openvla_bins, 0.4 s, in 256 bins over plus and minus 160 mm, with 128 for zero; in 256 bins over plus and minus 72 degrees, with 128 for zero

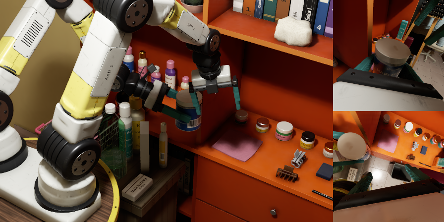R 157 -12 1687, 22 69 69, 98 -13 -18, 110. L 75 -1 1831, 91 42 7, -19 55 -81, 85. Camera 1954, 1 -82 -57

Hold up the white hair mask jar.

124 146 137 119 120 137 246 171 185 101 128 129 129 175
